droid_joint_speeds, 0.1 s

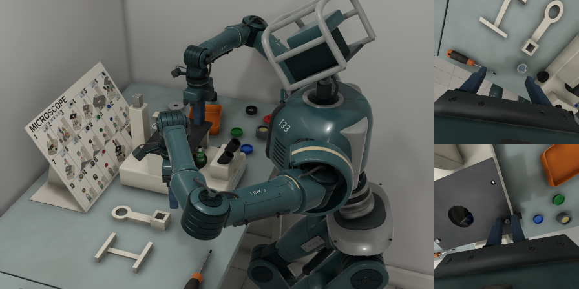R joints 108 56 -93 120 -75 96 -97, 376 -213 170, -1 -1 -100, -32 -95 1, 19. L joints 107 44 -90 115 -75 95 76, 389 155 178, 1 0 -100, 8 -100 0, 84. Torso joints 291. Base. Camera 142 1357 1161, 9 -82 -56, -99 -11 -1

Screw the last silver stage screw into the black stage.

[-0.01, -0.01, -0.03, 0.00, -0.02, -0.02, 0.45, 1.00, 0.00, 0.01, 0.00, 0.00, 0.00, 0.00, -0.01, 0.24, 0.000, 0.000, 0.000, 0.00]
